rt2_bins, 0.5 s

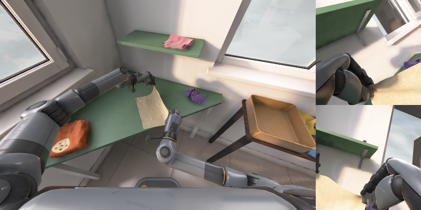R 464 -71 924, 87 -5 -50, 43 -43 79, 0, tips 15 39 123, 23 47 124, 6 50 126, -13 47 121. L 715 34 924, 27 -55 -79, -49 63 -60, 0, tips 15 -42 123, 24 -49 125, 6 -49 126, -13 -48 121. Base. Head 0 50. Camera 127 0 1396, 64 0 -77, 0 -100 0

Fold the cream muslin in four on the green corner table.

0 141 98 104 119 129 128 255 128 128 128 128 128 128 128 128 128 128 128 128 141 96 105 121 130 136 255 128 128 128 128 128 128 128 128 128 128 128 128 128 128 128 128 128
